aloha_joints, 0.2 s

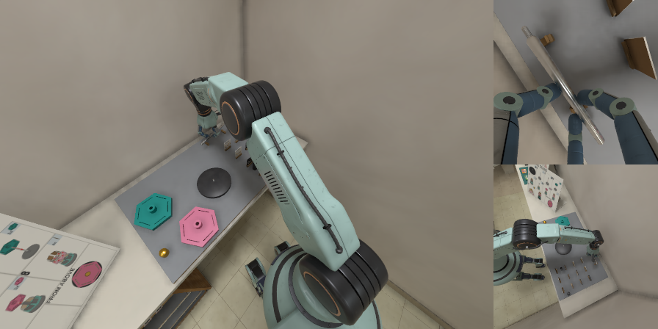R joints -6 47 59 -9 59 -133, 658 43 925, 13 -11 -99, -80 58 -17, 29, tips 0 -28 147, 10 5 147, -25 14 147. Torso joints 259. Base. Camera 39 176 1498, 52 -27 -81, -46 -89 0
[-0.109, 0.817, 1.037, -0.158, 1.024, -2.327, 0.20, 0.000, -0.028, 0.147, 0.010, 0.005, 0.147, -0.025, 0.014, 0.147, 0.259, 0.000, 0.000, 0.000]

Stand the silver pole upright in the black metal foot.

[-0.193, 0.642, 1.370, -0.426, 0.803, -2.105, 0.18, 0.000, -0.028, 0.147, 0.006, 0.004, 0.145, -0.024, 0.014, 0.147, 0.259, 0.000, 0.000, 0.000]
